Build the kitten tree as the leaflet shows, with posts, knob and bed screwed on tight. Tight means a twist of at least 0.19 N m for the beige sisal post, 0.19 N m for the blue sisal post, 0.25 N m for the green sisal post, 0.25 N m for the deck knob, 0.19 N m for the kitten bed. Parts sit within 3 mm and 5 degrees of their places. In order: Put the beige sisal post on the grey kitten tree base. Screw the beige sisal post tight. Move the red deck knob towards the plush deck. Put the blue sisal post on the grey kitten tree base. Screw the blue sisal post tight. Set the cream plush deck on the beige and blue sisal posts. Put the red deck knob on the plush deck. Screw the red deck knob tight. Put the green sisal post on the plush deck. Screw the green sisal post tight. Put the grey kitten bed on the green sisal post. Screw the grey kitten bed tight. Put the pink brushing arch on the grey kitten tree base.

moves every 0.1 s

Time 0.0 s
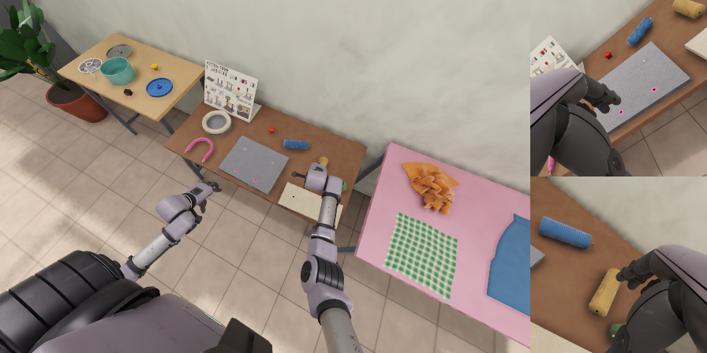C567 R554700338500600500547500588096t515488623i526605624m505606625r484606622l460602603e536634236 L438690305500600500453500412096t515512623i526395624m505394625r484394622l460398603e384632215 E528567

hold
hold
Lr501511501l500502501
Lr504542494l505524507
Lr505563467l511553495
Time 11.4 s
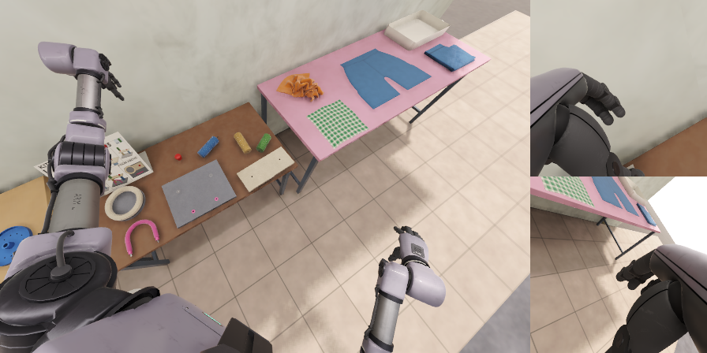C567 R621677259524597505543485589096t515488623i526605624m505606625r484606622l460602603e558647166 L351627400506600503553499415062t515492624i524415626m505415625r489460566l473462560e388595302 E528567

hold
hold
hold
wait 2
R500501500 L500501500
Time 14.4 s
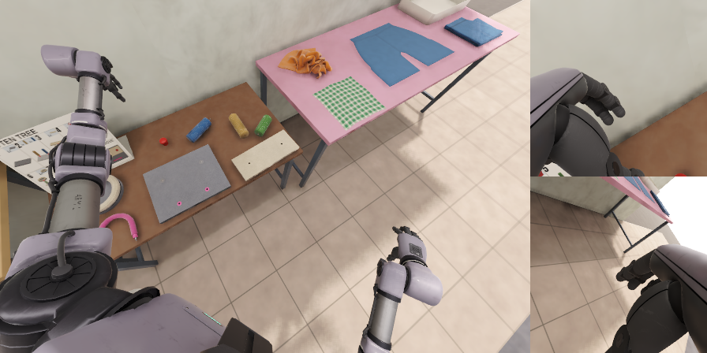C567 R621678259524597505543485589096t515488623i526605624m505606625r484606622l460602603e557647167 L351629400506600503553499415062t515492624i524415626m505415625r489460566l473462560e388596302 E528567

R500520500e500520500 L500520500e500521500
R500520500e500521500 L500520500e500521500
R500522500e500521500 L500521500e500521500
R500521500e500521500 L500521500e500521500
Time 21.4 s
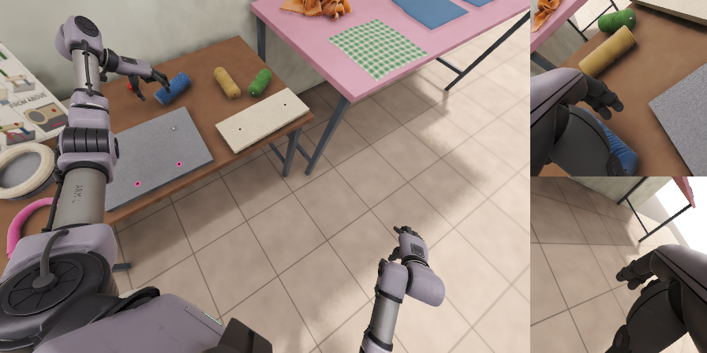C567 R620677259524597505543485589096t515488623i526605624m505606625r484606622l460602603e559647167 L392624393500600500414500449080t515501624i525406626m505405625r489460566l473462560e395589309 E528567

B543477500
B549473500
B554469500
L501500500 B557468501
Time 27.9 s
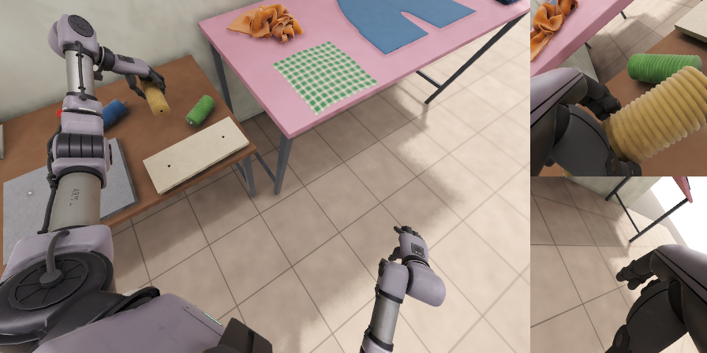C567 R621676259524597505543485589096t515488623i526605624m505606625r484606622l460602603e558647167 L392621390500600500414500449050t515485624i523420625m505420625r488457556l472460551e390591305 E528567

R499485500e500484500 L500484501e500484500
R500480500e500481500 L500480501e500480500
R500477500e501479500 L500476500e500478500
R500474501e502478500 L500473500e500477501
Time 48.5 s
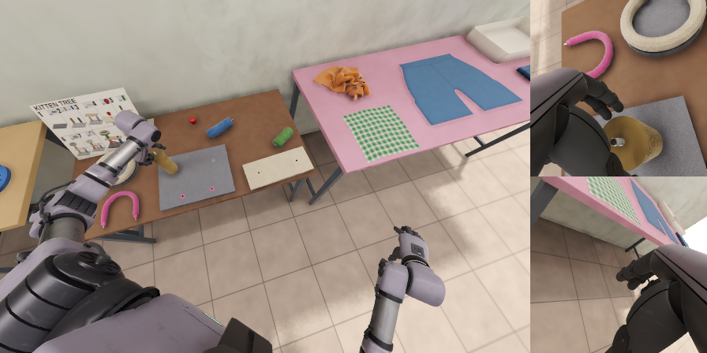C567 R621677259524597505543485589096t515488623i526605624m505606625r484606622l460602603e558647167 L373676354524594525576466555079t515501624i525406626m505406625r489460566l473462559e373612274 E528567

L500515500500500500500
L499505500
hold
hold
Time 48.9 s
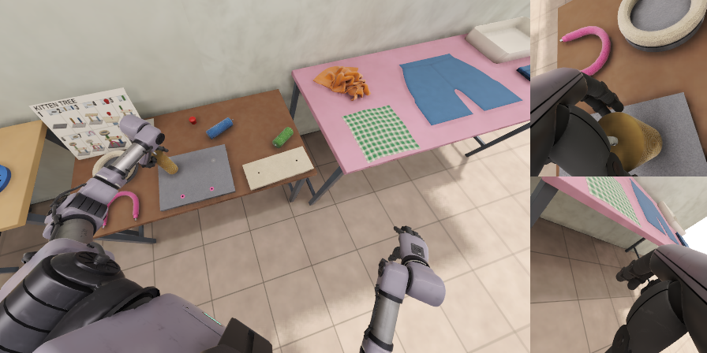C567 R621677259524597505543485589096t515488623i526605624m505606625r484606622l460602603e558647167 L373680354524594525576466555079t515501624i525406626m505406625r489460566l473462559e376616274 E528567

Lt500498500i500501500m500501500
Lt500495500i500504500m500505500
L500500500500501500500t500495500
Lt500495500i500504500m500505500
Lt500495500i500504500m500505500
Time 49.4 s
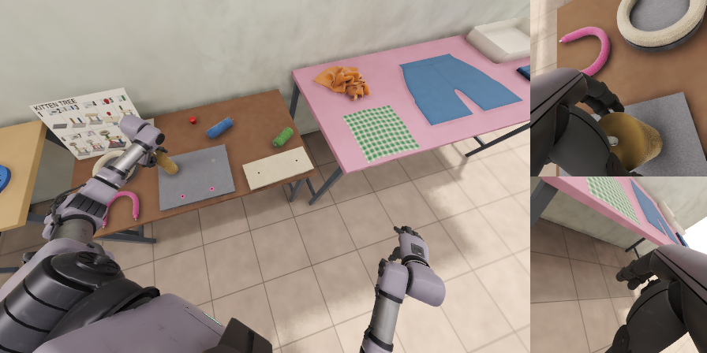C567 R621677259524597505543485589096t515488623i526605624m505606625r484606622l460602603e558647167 L373680354524594525577466554070t515495624i524411626m505411625r489460566l473462559e376615274 E528567

L500500501500501500500t500495500i500504500m500505500
Lt500495500i500504500m500505500
L500500500500501500500t500495500i500504500m500505500
L500500500500501500500t500496500i500505500m500501500
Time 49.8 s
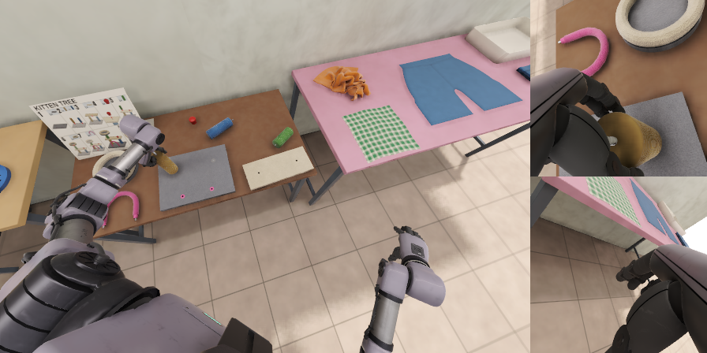C567 R621677259524597505543485589096t515488623i526605624m505606625r484606622l460602603e558647167 L373680354524594525577466553060t515490624i524416626m505416626r489460566l473462559e376616274 E528567

L500500500500501500500t500501500i500505500
L500500500500503500500t500497500i500501500m500502499
L500500500500505500500t500488500i500504500m500507499r500500498l500500498
L500500501500510500500t501480498i499508499m500510498r500500497
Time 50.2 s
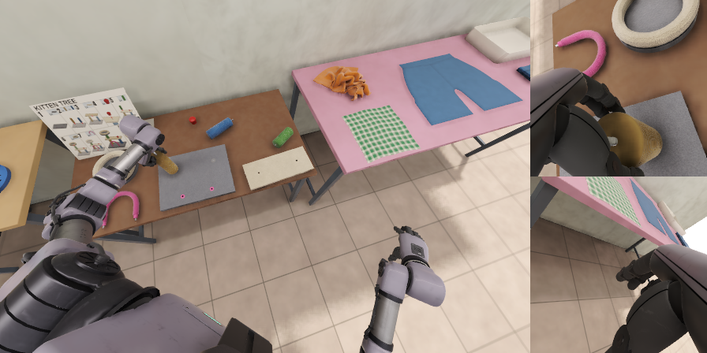C567 R621677259524597505543485589096t515488623i526605624m505606625r484606622l460602603e558647167 L373680354525594524580466550058t515490624i524417626m505417625r489460566l473462559e376615274 E528567

L499500501500517500500t501479497i499510499m500511498r500500497l500500497
L498500501501529500500i499511499m500512498r500500497
L498500502501540500500r500500497l500500498
L498500503500549499500r500500497l500500498
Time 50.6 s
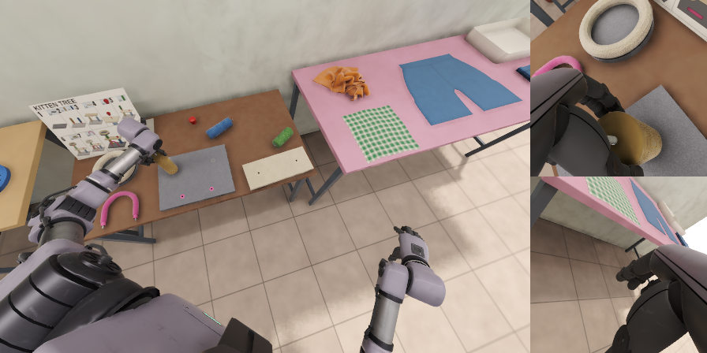C567 R621677259524597505543485589096t515488623i526605624m505606625r484606622l460602603e558647167 L373680355532594512593466514055t516488624i524418625m505417625r489460561l473462556e371612271 E528567

L499500503500554499500t500480497r500500497l500500498
L499500504500557499500
L500499503500556499500r500499497l500499498
L501499503500556499500
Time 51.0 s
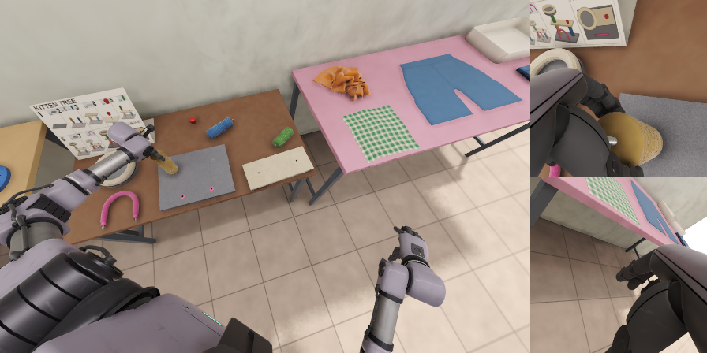C567 R621677259524597505543485589096t515488623i526605624m505606625r484606622l460602603e558647167 L373680355530594484574466442055t515488624i524418625m505417625r488459558l473462553e364601269 E528567

L501500503500555499500
L501499503500555498500r500499499l500499498
L502499502500555499500
L502499501500554499500
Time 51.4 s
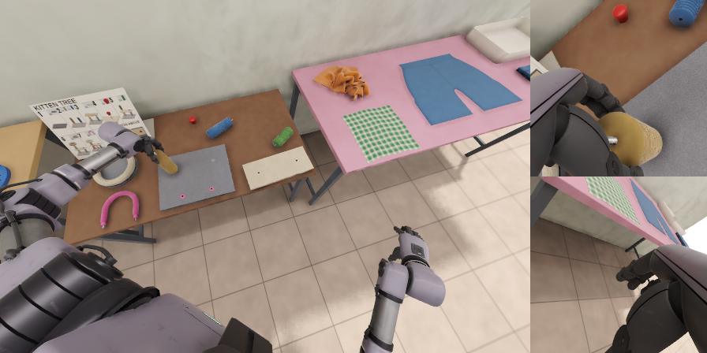C567 R621677259524597505543485589096t515488623i526605624m505606625r484606622l460602603e558647167 L373680355509594467509466406055t515488624i524418625m505417625r488458556l472460551e363597271 E528567

L502499501499554499500
L502499500499555500500
L502499500499557500500
L502499499499556500500
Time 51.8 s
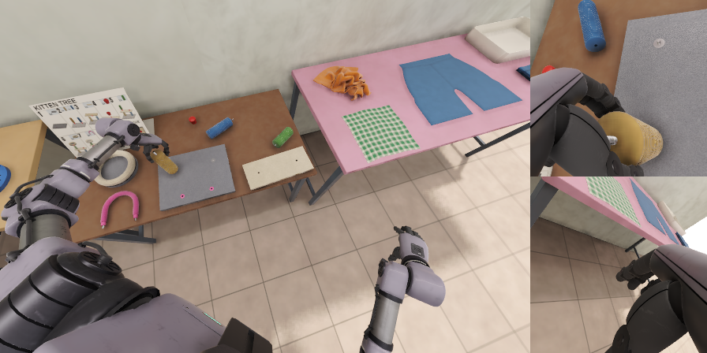C567 R621677259524597505543485589096t515488623i526605624m505606625r484606622l460602603e558647167 L373680355482594471438466429055t516488624i524418625m505417625r488458556l472460551e369604276 E528567

L502499498499556500500
L502499498499557501500
L501499497499557501500
L501499497499556501500
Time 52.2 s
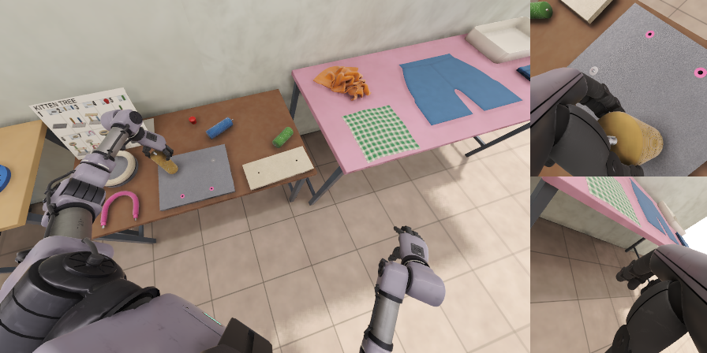C567 R621677259525597505543485589096t515488623i526605624m505606625r484606622l460602603e558647167 L373680355467594494406466498055t516488624i524418625m505417625r488458556l472460551e378610283 E528567

L500499497499557501500
L500499497499556502500
L499499497499555502500
L499499498499548501500
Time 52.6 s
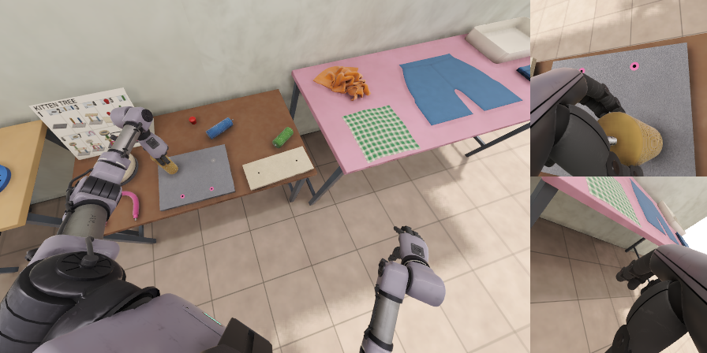C567 R621677259524597505543485589096t515488623i526605624m505606625r484606622l460602603e558647167 L373680354473594521435466568055t515488624i524418625m505417625r488458556l472460551e385614286 E528567

L499499499500537501500
L500499499500522502500
hold
L501499500501502501500
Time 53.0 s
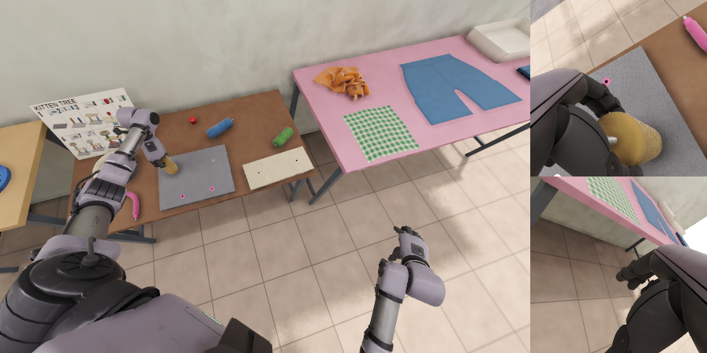C567 R621677259524597505543485589096t515488623i526605624m505606625r484606622l460602603e558647167 L373680354481594528464467587055t515488624i524418625m505417625r488458556l472460551e386616286 E528567

hold
hold
Lt499483498i500508499m500510498r500499500
L501499501501498500500t500493500i500503500m500504500
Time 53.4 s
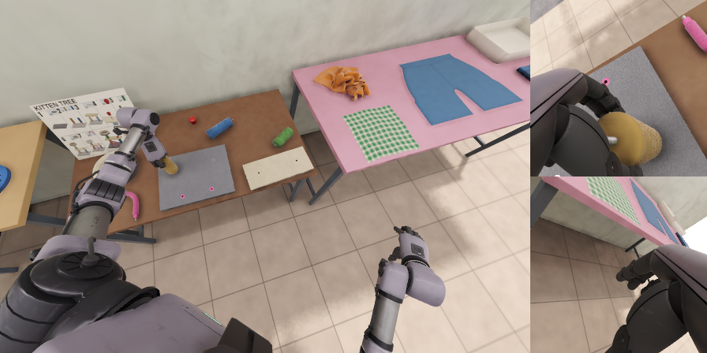C567 R621677259524597505543485589096t515488623i526605624m505606625r484606622l460602603e558647167 L373680354481594528464466587055t515488624i524418625m505417625r488457556l472460551e386616285 E528567

L501499501501497500500t500501500i500499500m500499500r500501500
L501499501501496501500r500501500
L501499501501491501500
L501499501500484500500t501500500i500499500m500499500
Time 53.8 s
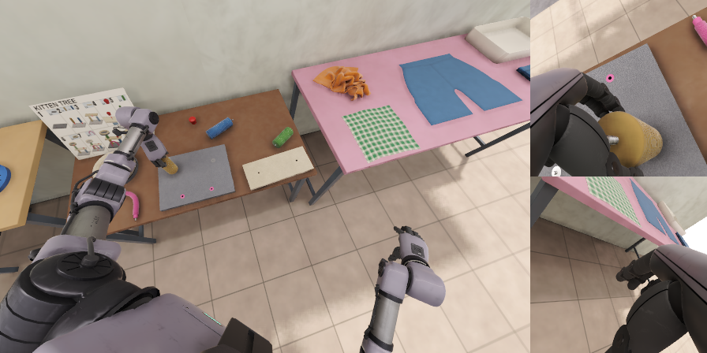C567 R621677259524597505543485589096t515488623i526605624m505606625r484606622l460602603e558647167 L374680354478594527455466583059t515490624i524416625m505416625r488458556l472460551e386616286 E528567

L501500501500472500500t500502500i500498500m500498500
L501500502500460500500t500506500i501494500m500494500r500500502l500501502
L501500502500451500500t500507500i500496500m500496500r500501505l500501504
L501500503500447500500t500504500r500501505l500501505
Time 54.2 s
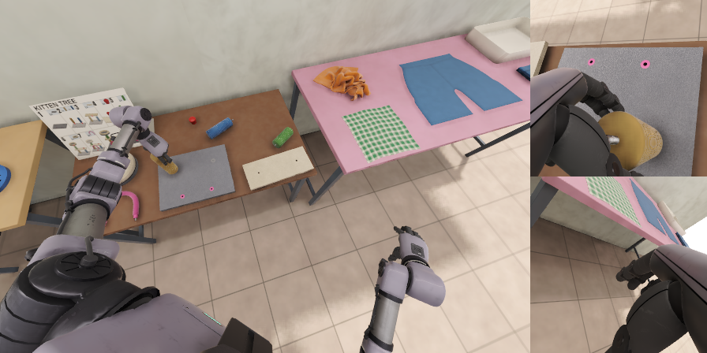C567 R621677259524597505543485589096t515488623i526605624m505606625r484606622l460602603e558647167 L374680355466594509416466542070t515496624i524411625m505411625r488459559l473461554e384614287 E528567

L500500503500444500500t500501500r500501506l500501505
L499500504501443500500r500501505l500501504
L498500503501442500500t500499500l500501503
L498501503501443499500r500500502
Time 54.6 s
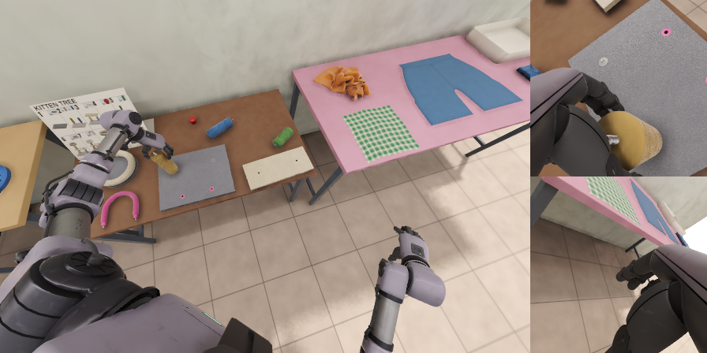C567 R621677259524597505543485589096t515488623i526605624m505606625r484606622l460602603e558647167 L373680355470593480414465464070t515496624i524411625m505411625r489460565l473463559e376609282 E528567

L498501502501444499500
L497500502500444500500
L497500501500445500500
L497500501501446500500
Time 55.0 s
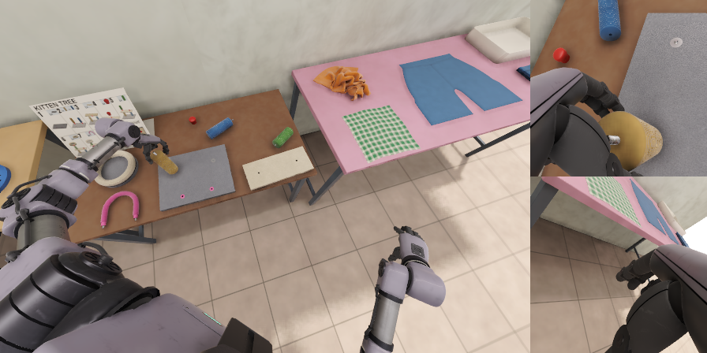C567 R621677259524597505543485589096t515488623i526605624m505606625r484606622l460602603e558647167 L373680355494593465469465412070t515496624i524411625m505411625r489460566l473463559e367602275 E528567

L497501500501447500500
L498501499501447500500
L498500498501444500500
L498500498500443499500
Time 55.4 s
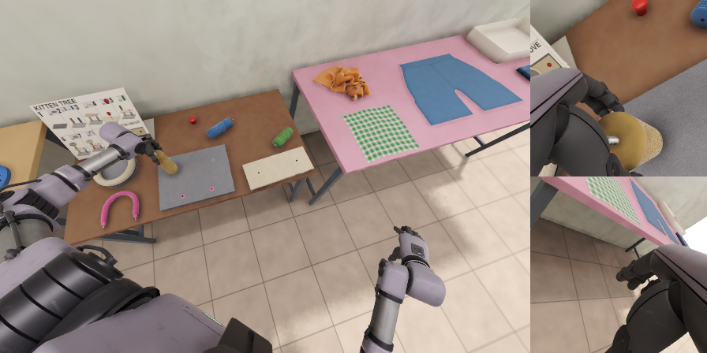C567 R621677259524597505543485589096t515488623i526605624m505606625r484606622l460602603e558647167 L373680355521594472542466416070t515496624i524411625m505411625r489460566l473463559e363597270 E528567

L498500498500442499500
L499501497500443500500
L499501497500444501500
L500500497500443500500
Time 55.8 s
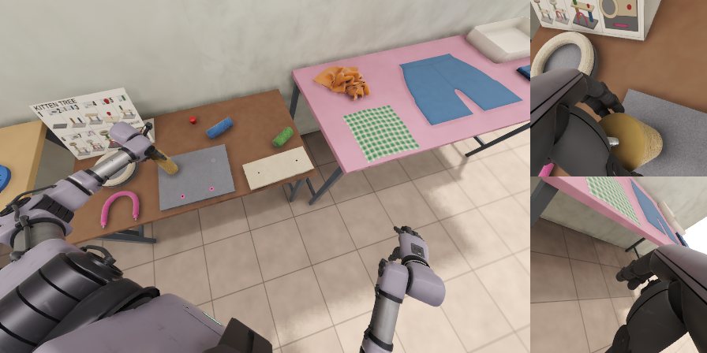C567 R621677259524597505543485589096t515488623i526605624m505606625r484606622l460602603e558647167 L373680355534594494588466466070t515496624i524411625m505411625r489460566l473463559e365604269 E528567

L501500496500443500500
L501500496499443500500
L502501497499452500500
L503501498499464500500
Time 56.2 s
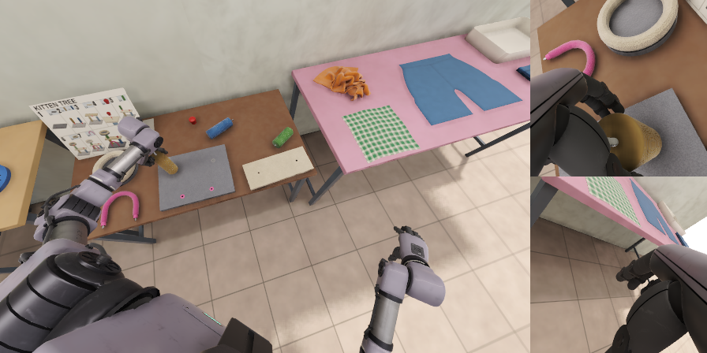C567 R621677259525597505543485589096t515488623i526605624m505606625r484606622l460602603e558647167 L373680354527594523583466544070t515496624i524411625m505411625r489460566l473463559e373614272 E528567

L502500499499478500500
L501500500
L500500500500499500500
hold
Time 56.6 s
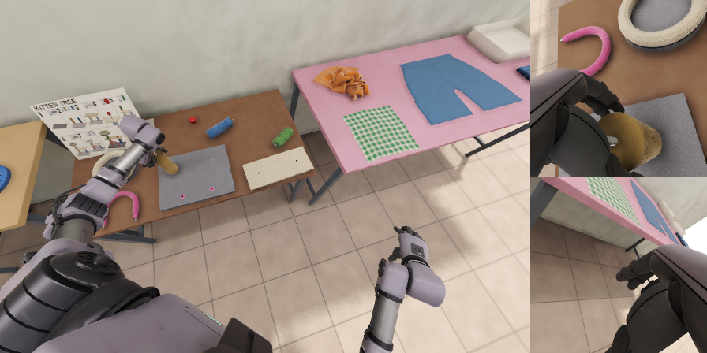C567 R621677259524597505543485589096t515488623i526605624m505606625r484606622l460602603e558647167 L373680354524594526576466555070t515496624i524411625m505411625r489460566l473463559e376616274 E528567

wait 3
Lt500496500i500503500m500503500
L500500500500501500500t500494500i500505500m500505500
Lt500494500i500505500m500505500
L500500500500501500500t500495500i500505500m500505500
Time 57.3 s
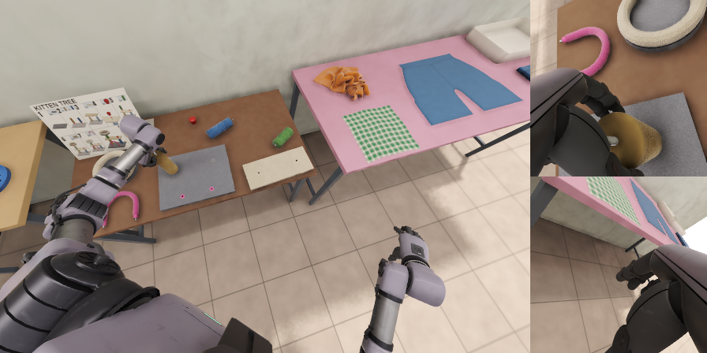C567 R621677259524597505543485589096t515488623i526605624m505606625r484606622l460602603e558647167 L373680354524594525577466554061t515491624i524416625m505415625r489460566l473463559e376616274 E528567

L500500500500501500500t500500501i500505500m500505500
L499500500500502500500t500501500i500501500m500501500
L500500500500503500500t500491500i500503500m500502500
L500500501500505500500t501482499i500506500m500505499r500500497l500500498
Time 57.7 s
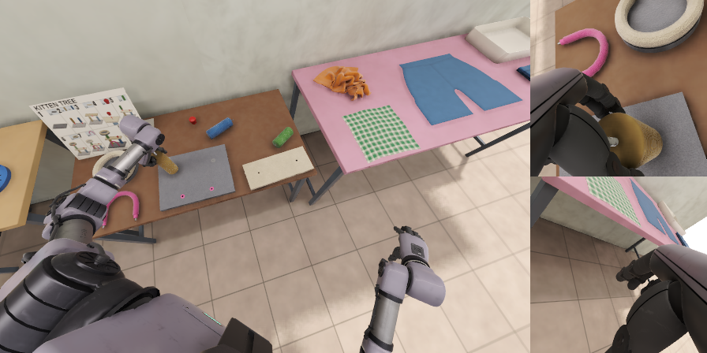C567 R621677259524597505543485589096t515488623i526605624m505606625r484606622l460602603e558647167 L373680354525594525578466552058t515491624i524418625m505417625r489460566l473463559e376615274 E528567

L499500501500510500500t501477497i499509499m500509498
L499500501500517500500i499510499r500500497l500500497
L498500501500529500500i499512499m500511498r500500497
L498500502501540499500l500500498
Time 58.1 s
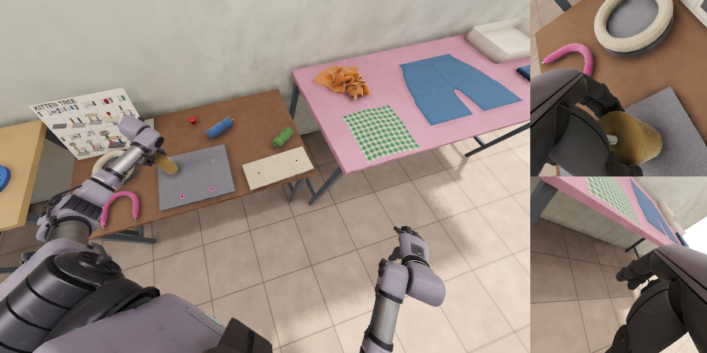C567 R621677259524597505543485589096t515488623i526605624m505606625r484606622l460602603e558647167 L373680354530594517589467530055t515488624i524418625m505418625r489460562l473463556e373614272 E528567

L498500503501548499500r500500497l500500498
L499500504500555499500
L499500504500556499500i499510499r500499497l500499498
L500500504500557499500
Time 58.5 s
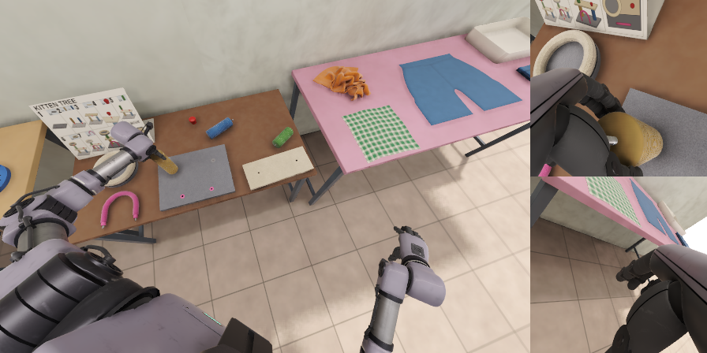C567 R621677259524597505543485589096t515488623i526605624m505606625r484606622l460602603e558647167 L373680355533594491585466459055t515488624i524419625m505418625r488459559l473462554e365604269 E528567

L501500503500556499500
L502500503500556499500t502479497r500499498l500499498
L502500502500555499500
L502500502500554499500
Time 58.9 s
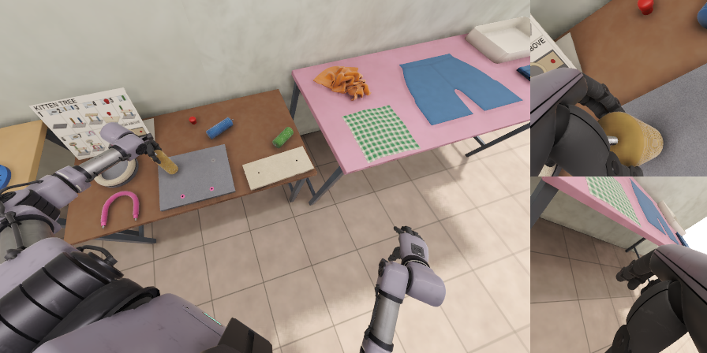C567 R621677259524597505543485589096t515488623i526605624m505606625r484606622l460602603e558647167 L373680355515594470528466410055t515488624i524419625m505418625r488458556l473461552e363597270 E528567

L503499501499554499500
L503499501499555499500m500509498r500499500l500499499
L503500500499555499500
L503499499499556500500
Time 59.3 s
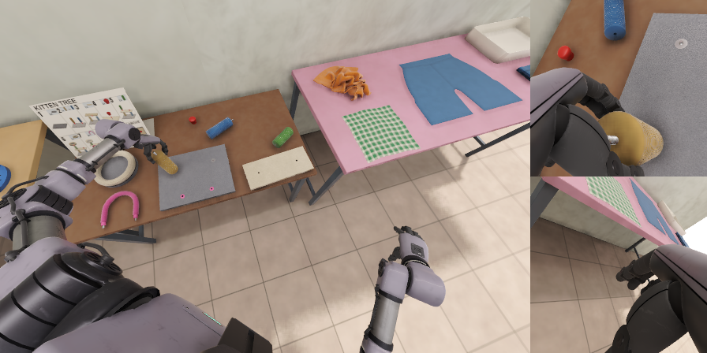C567 R621677259524597505543485589096t515488623i526605624m505606625r484606622l460602603e558647167 L373681355489594468455466417055t516488624i524418625m505418625r488457556l472460551e367602274 E528567

L503499499499557500500
L503499498499556500500
L502499497499556501500t499480497i499511499m500510498
L502499497499557501500
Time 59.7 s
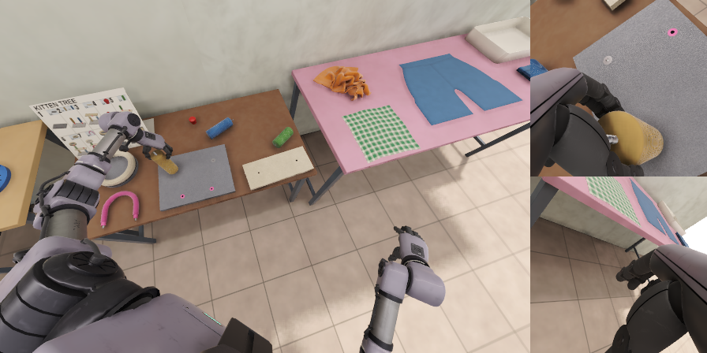C567 R621677259524597505543485589096t515488623i526605624m505606625r484606622l460602603e558647167 L373680355469594487408466479055t516488624i524418625m505418625r488457556l472460550e376609281 E528567

L501499497499556501500
L500499497499557501500
L500499497499557502500
L499499497499556502500
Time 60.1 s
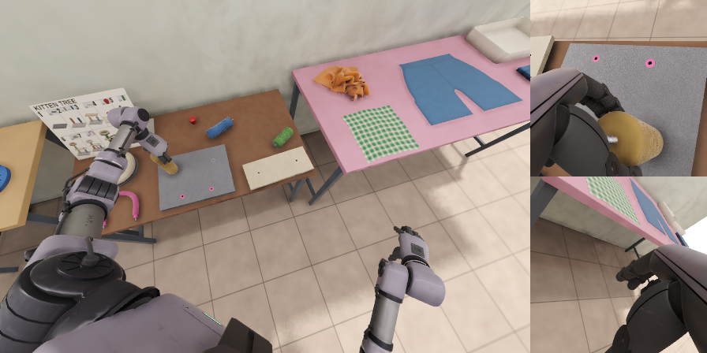C567 R621677259524597505543485589096t515488623i526605624m505606625r484606622l460602603e558647167 L373681354469594514422466553055t514488624i524418625m505418625r488457556l472460550e384613286 E528567

L499499498500549501500
L499499498500537501500
L500499499500521502500
L500499500500508502500
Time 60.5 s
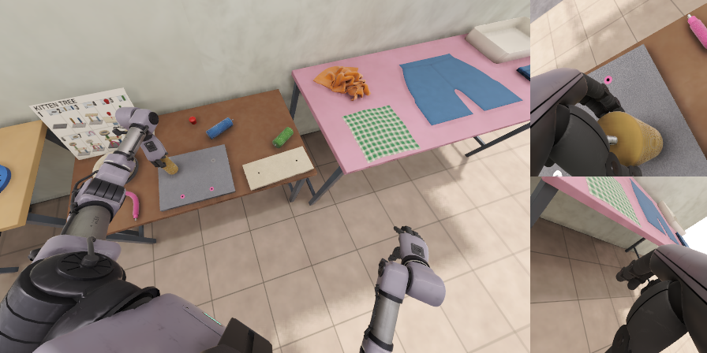C567 R621677259524597505543485589096t515488623i526605624m505606625r484606622l460602603e558647167 L373681354481594528463466586055t514488624i524418625m505418625r488457556l472460550e386616285 E528567

hold
hold
Lt502483498i499509499m500509498
L500499500501499500500t501493500i500504500m500504500
L501499500501497500500t500501500i500499500m500499500
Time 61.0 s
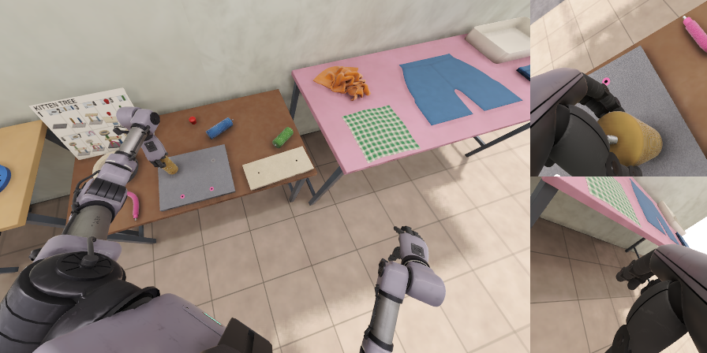C567 R621677259524597505543485589096t515488623i526605624m505606625r484606622l460602603e558647167 L373681354481594528464467587055t514488624i524418625m505418625r488457556l472460550e386616286 E528567

L501499500501496501500
L501500500501491501500i500499500m500499500
L501500501501484500500t501500500i500499500m500499500
L500500501500473500500t501501500i500498500m500498500
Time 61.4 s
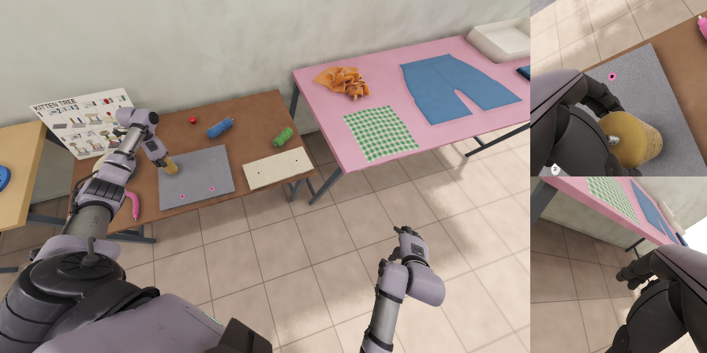C567 R621677259524597505543485589096t515488623i526605624m505606625r484606622l460602603e558647167 L374680354477594526452466581060t513491624i524416625m505416625r488457556l472460550e386616286 E528567

L500500502500461500500t501506500i501494500m500494500r500501502l500501502
L501500503500451500500t501506500r500502506l500501504
L501500503501446500500t501504500i500497500r500503507l500501505
L500500503501444500500r500502506l500501505
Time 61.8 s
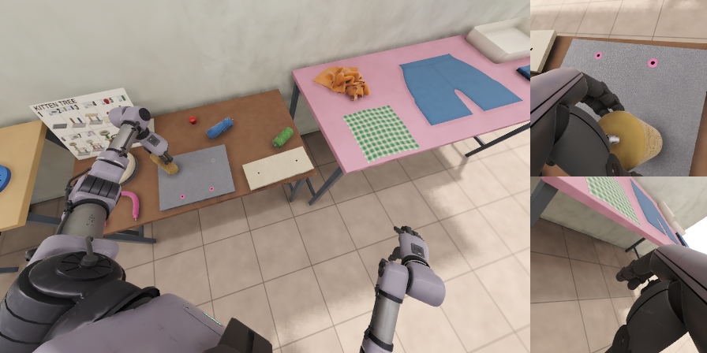C567 R621677259524597505543485589096t515488623i526605624m505606625r484606622l460602603e558647167 L373680355465594505412465532071t515496624i524411625m505410625r489459561l473461554e383613286 E528567

L499500503500444499500r500501504l500501504
L499500503500444499500r500500503l500501503
L499500503501444500500
L498500502501443500500t500499500l500500501
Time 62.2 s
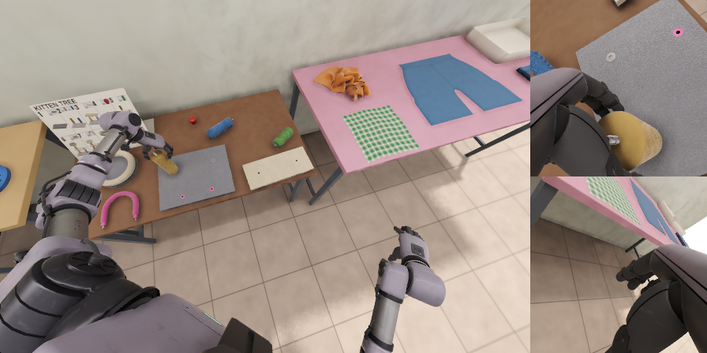C567 R621677259524597505543485589096t515488623i526605624m505606625r484606622l460602603e558647166 L373680355473593477418465455071t515496624i524411625m505410625r489460566l473462559e374608280 E528567

L497500502501444499500m500501500l500500501
L497500502501445499500
L497501501501445500500
L497501499500446500500
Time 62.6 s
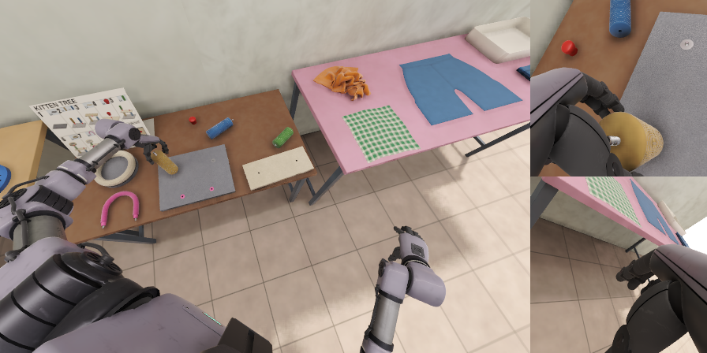C567 R621677259524597505543485589096t515488623i526605624m505606625r484606622l460602603e558647167 L373680355498594465477465409070t515496624i524411625m505411625r489460566l473462559e365600273 E528567

L498501499500446500500
L498500499501445500500
L498500498501444500500
L497500497500444500500
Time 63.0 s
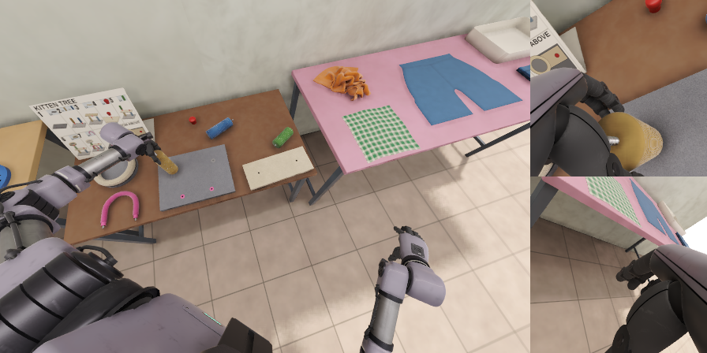C567 R621677259524597505543485589096t515488623i526605624m505606625r484606622l460602603e558647167 L373680355524594475550466420070t515496624i524411625m505411625r489460566l473462559e363597270 E528567

L498501497500442500500
L500501497500443500500
L501500497500444500500
L501500496500443500500
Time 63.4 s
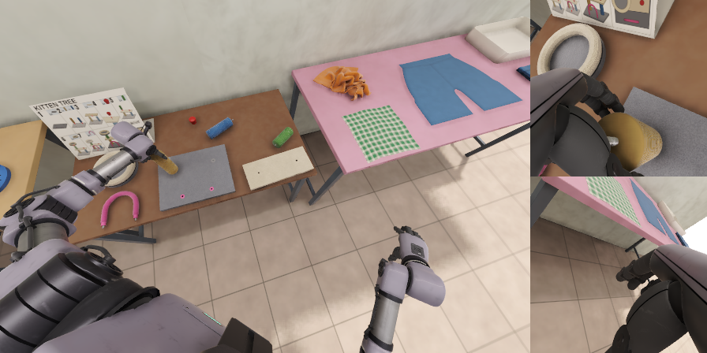C567 R621677259524597505543485589096t515488623i526605624m505606625r484606622l460602603e558647167 L372680355535594501593466484070t515496624i524411625m505411625r489460566l473462559e367607269 E528567

L501500496500443500500
L502501497499451500500
L503501498499462499500
L502500499499479500500
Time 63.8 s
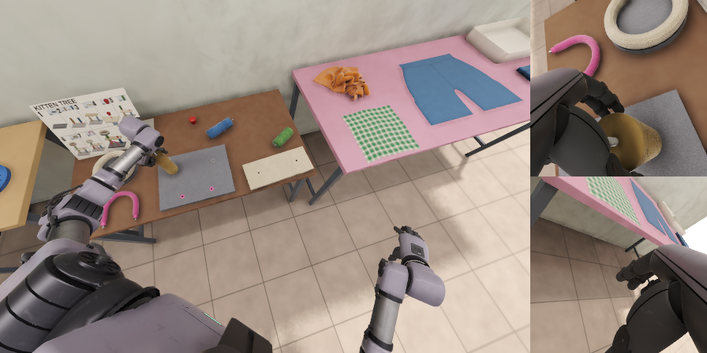C567 R621677259525597505543485589096t515488623i526605624m505606625r484606622l460602603e558647167 L373681354526594524580465549070t515496624i524411625m505411625r489460566l473462559e375615273 E528567

L500500500499492500500
hold
hold
hold
hold
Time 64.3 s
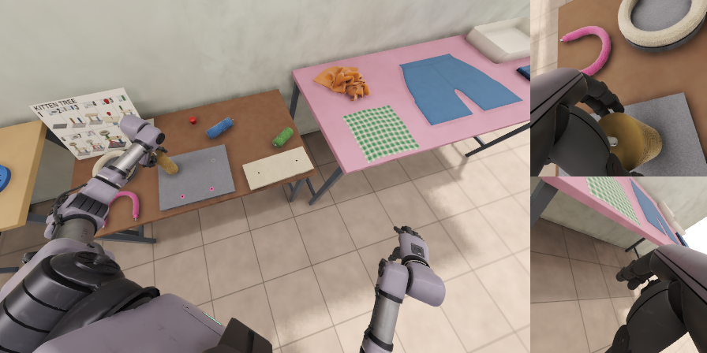C567 R621677259524597505543485589096t515488623i526605624m505606625r484606622l460602603e558647167 L373681354524594525576466555070t515496624i524411625m505411625r489460566l473462559e376616274 E528567

Lt500496500i500503500m500503500
L500500500500501500500t500494500i500505500m500505500
Lt500494500i500505500m500505500
L500500500500501500500t500495500i500505500m500505500
L500500500500501500500t499500500i500505500m500505500
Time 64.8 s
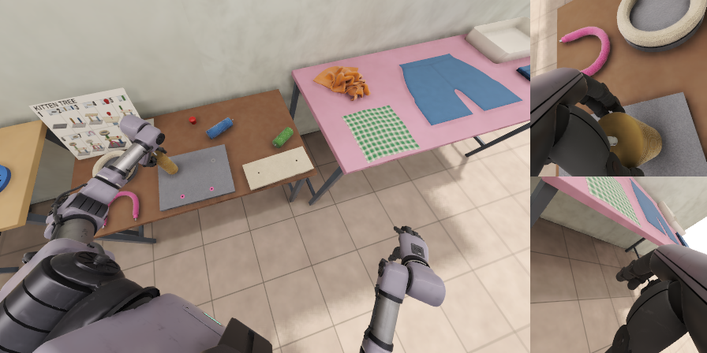C567 R621677259524597505543485589096t515488623i526605624m505606625r484606622l460602603e558647167 L373681354524594525577466554059t515490624i524416625m505416625r489460566l473462559e376616274 E528567

L500500500500502500500i500505500m500501500
L500500500501503500500t500495500i500501500m500501500
L500500500501505500500t501486499i500504500m500505499r500500498l500500498
L500500500500510500500t501479498i499508499m500509498r500500497
